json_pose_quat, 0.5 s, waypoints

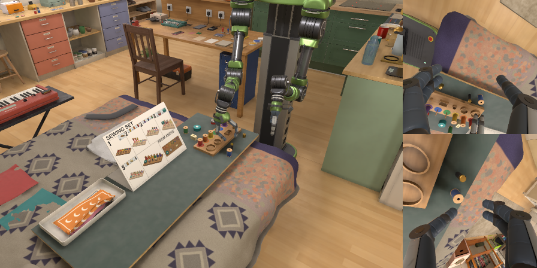R 646 43 118, 0 47 -88, -55 74 39, 45, tips 0 -32 146, 12 31 146, -12 31 146. L 517 231 177, 1 0 -100, 94 34 1, 100, tips 0 59 146, 12 -58 146, -12 -58 146. Base. Camera 1828 672 1042, -68 -47 -56, -56 83 -1
{"right": {"position": [0.646, 0.043, 0.118], "rotation": [0.068, -0.278, 0.929, 0.233], "gripper": 0.045, "thumb": [0.000, -0.032, 0.146], "index": [0.012, 0.031, 0.146], "middle": [-0.012, 0.031, 0.146]}, "left": {"position": [0.517, 0.231, 0.177], "rotation": [0.004, 0.575, 0.818, 0.002], "gripper": 0.100, "thumb": [0.000, 0.059, 0.146], "index": [0.012, -0.058, 0.146], "middle": [-0.012, -0.058, 0.146]}, "base": [0.000, 0.000, 0.000]}

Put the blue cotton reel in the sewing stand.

{"right": {"position": [0.663, 0.054, 0.079], "rotation": [-0.008, -0.405, 0.914, 0.021], "thumb": [0.000, -0.031, 0.146], "middle": [-0.012, 0.030, 0.146]}, "left": {"index": [0.012, -0.058, 0.147], "middle": [-0.012, -0.058, 0.147]}}
